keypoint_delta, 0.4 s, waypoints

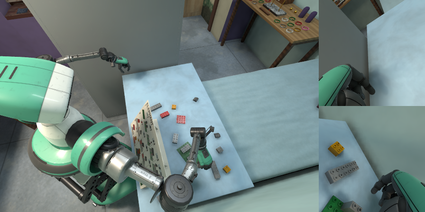R 211 887 174, -17 98 -13, 56 -2 -83, 39, tips 15 10 124, 15 84 125, 7 43 73, -10 41 64, -22 40 58. L -284 829 846, 0 100 0, -87 0 -50, 14, tips 15 -27 124, 15 -67 125, 7 -43 74, -10 -40 66, -21 -39 60. Base. Camera 1697, -2 85 53, 100 3 0

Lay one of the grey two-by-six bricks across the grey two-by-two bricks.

R500501500t500500500i500500500m500500500r500499502l501499501 L500501500504501502497501498t500500500i500500500m500500500r500500499l500500500 B500500500
